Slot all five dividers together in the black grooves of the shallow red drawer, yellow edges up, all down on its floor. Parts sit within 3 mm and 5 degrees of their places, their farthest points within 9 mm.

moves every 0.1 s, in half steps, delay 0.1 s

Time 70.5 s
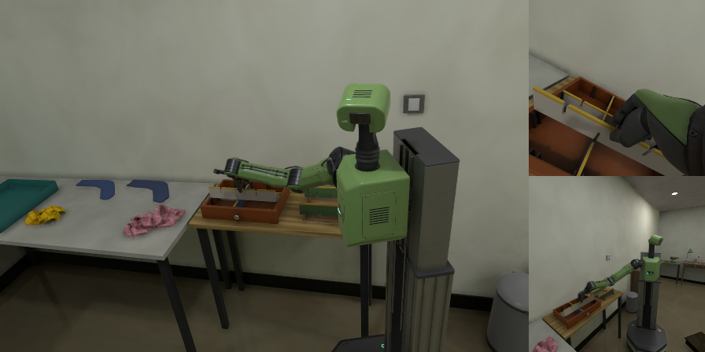C528 R443731657489599512532492594000t515540624i524554626m505555625r490536563e511699607

R500510500
R500506500500500500500
hold
hold
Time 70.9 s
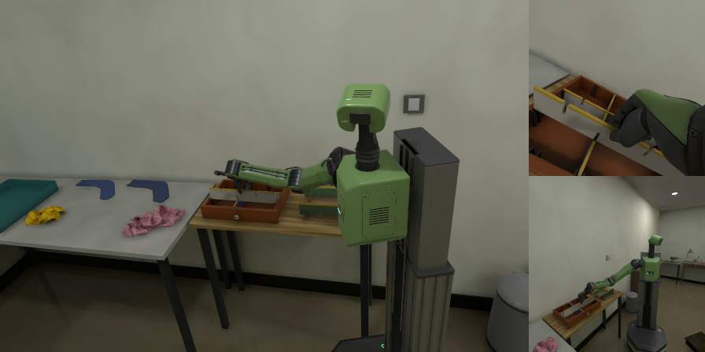C528 R443733657489599512532492594000t515540624i524554626m505555625r490536563e511699606

hold
R504502494503500501500
R507504491505500502500
R508508493
R506512498503500501500
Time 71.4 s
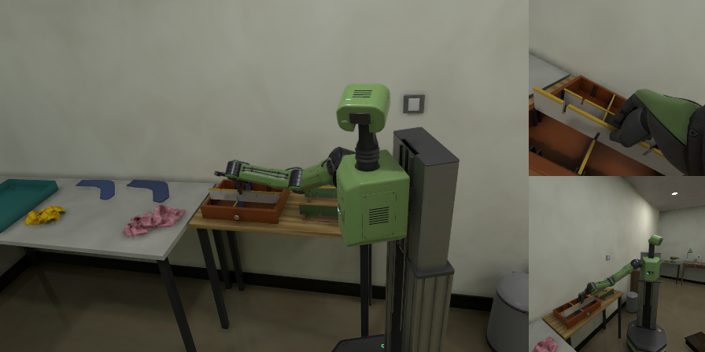C528 R443733656488598515532490594000t516540624i524554626m505555625r490536563e513700607

R494512502500500504500
R485512506498500507500
R487516505498500507500
R496520500
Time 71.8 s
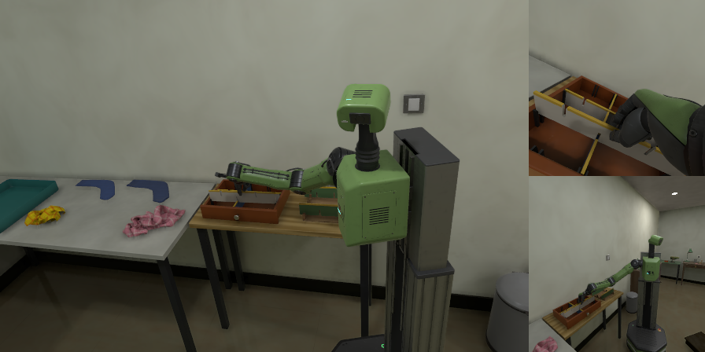C528 R442735657485598514532491594000t514540624i524554626m505555625r490536563e512701606

R507516495501498497500
R514512493501498491500
R513514495500500494500
R506516498500500500500
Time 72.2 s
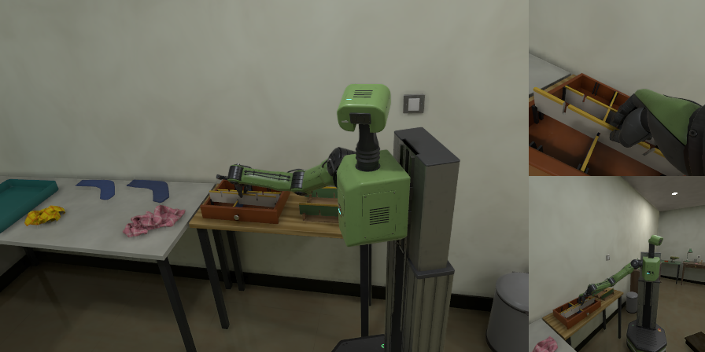C528 R443738656487598515531490595000t516540624i524554626m505555625r490536563e514702606

R494516502498502505500
R485512506498502507500
R487508505498500505500
R494506502
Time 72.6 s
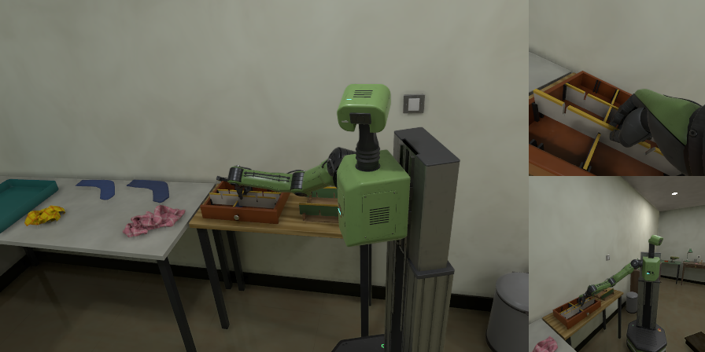C528 R442740657484598514532492594000t514540624i524554626m505555625r490536563e513702605

R500508500502498499500
R503510497
R503508497499500498500
hold
